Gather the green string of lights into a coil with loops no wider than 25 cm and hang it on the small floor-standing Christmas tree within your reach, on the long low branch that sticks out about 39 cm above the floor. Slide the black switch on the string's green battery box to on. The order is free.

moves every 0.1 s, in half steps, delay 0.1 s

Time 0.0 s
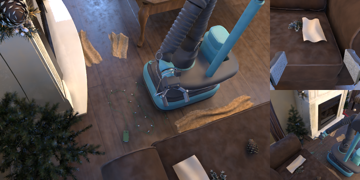C562 R559724353525525406405488472096e589642460

hold
R493508502502500501500
R482522504508502501500
R462544510515504501500
R446564515523506502500
R432580518527506501500
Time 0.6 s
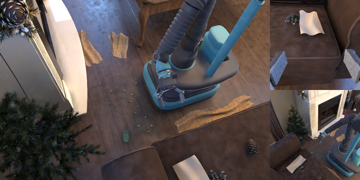C562 R552732355522534409404490473096e585643456

R427586519531508503500
R425588520531508503500
R425588520533508503500
R424590522533508501500
R425588520531508503500
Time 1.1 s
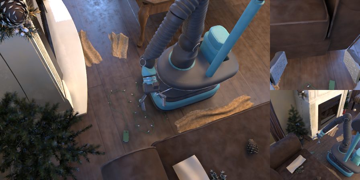C562 R530758360516560422403496477096e570646445

R425588520531508503500
R425588520533508503500
R427588519531508503500
R433590516529508502500
R445596510525508496500
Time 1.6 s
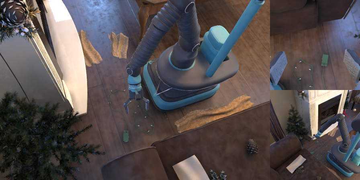C562 R512781365511579440401501483096e552655434

R460602498516508491500
R475608487509510486500
R485610482504510484500
R490612480502510482500
R488612479500510481500
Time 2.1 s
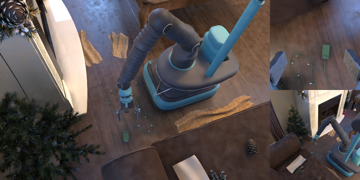C562 R506807362517581444402515490096e531674420

R488612479500510481500
R488610479500512481500
R488610479502510484500
R490608481501508485500
R492602487500508487500
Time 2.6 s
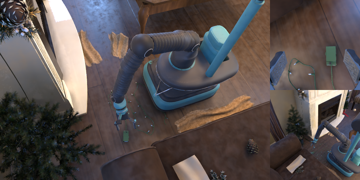C562 R503836357526578443405531499096e516700409

R494594492
R497574497499502497500
R500550500
R498526499
R500510500
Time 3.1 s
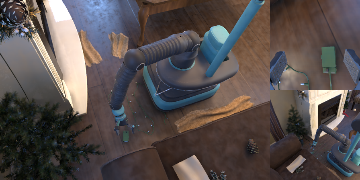C562 R503853356528577442406534501096e510717406

hold
hold
R500500500500500500460
R498506506500500500460
R496516511502500501460
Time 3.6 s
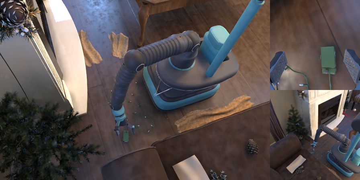C562 R503855356528577442406534501096e510717406

R490530522
R487540529
R487548536500502500460
R490548535500502500469
R491544526500500500500
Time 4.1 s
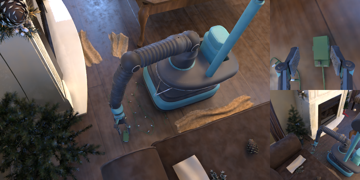C562 R500865364527577443406534502056e505726410

R494538517
R497532508
R499528502
R500518500
R500512500
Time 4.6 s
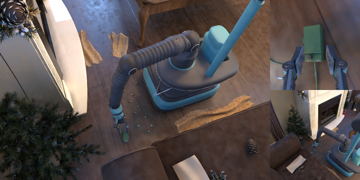C562 R499873366527577443406534501040e503734411

R498504499
R500502500
hold
R500500500500500500477
hold
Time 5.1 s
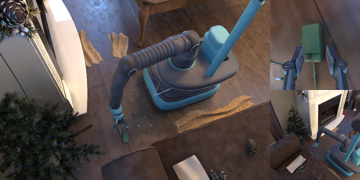C562 R499873366527577443406534501040e503735411

hold
hold
hold
hold
hold
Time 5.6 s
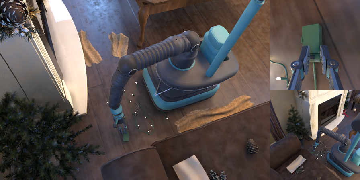C562 R499873366527577443406534501019e503734411

hold
R502502501500500500539
R502504501
hold
R503504499499500502500
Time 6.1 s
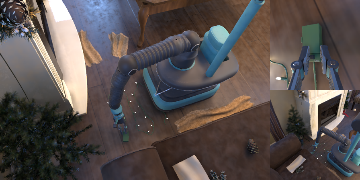C562 R499873366527577442406534501022e503734411

R504506499495500507500
R504504499492502512500
R506502500487502519500
R510502501482502526500
R510504501481504529500
